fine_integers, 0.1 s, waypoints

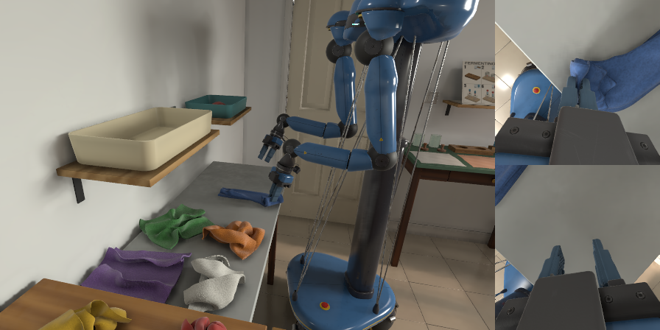R 399 -205 90, 43 36 -83, 64 -77 0, 44. L 364 144 38, 29 5 -96, 52 -85 11, 7. Base. Camera 433 1207 577, 3 -94 -35, -100 -5 2
39890,-20457,8977,-26620,-9618,-8115,4381,36354,14420,3820,29569,8546,4560,718,0,0,0

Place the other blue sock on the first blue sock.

39870,-20454,8922,-26623,-9532,-8168,4381,36899,13444,6320,29765,8833,4438,450,-15,38,2
